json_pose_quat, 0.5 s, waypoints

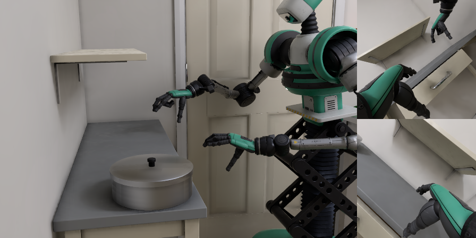R 605 -106 911, 48 12 -87, 85 21 49, 96, tips 15 -12 123, 24 106 124, 6 106 125, -10 40 66, -21 39 60. L 467 175 812, 69 -28 -66, -61 26 -75, 96, tips 15 12 123, 20 -104 125, 4 -106 125, -12 -107 122, -27 -101 104. Base. Camera 801 1386 1211, -16 -97 -21, -99 16 -2
{"right": {"position": [0.605, -0.106, 0.911], "rotation": [0.157, 0.596, 0.762, 0.199], "gripper": 0.096, "thumb": [0.015, -0.012, 0.123], "index": [0.024, 0.106, 0.124], "middle": [0.006, 0.106, 0.125], "ring": [-0.010, 0.040, 0.066], "little": [-0.021, 0.039, 0.060]}, "left": {"position": [0.467, 0.175, 0.812], "rotation": [0.232, -0.504, 0.760, -0.337], "gripper": 0.096, "thumb": [0.015, 0.012, 0.123], "index": [0.020, -0.104, 0.125], "middle": [0.004, -0.106, 0.125], "ring": [-0.012, -0.107, 0.122], "little": [-0.027, -0.101, 0.104]}, "base": [0.000, 0.000, 0.000]}

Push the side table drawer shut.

{"done": true}
